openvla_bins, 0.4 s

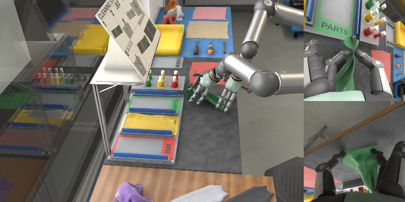R 397 -2 1814, -17 76 63, -51 48 -71, 64, tips 0 -31 144, 23 99 132, 0 51 151, -23 100 132. L 221 -75 1778, -49 32 81, 10 -90 42, 2, tips 0 9 144, 23 -89 139, 0 -11 146, -23 -89 139. Base. Camera 1097, -7 -81 -58

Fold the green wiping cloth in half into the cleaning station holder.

129 129 129 135 129 125 91 128 128 128 128 128 128 128 125 128 128 128 128 128 128 128 128 128 128 0 128 128 128 128 128 128 128 128 128 128 128 128 128 128 128
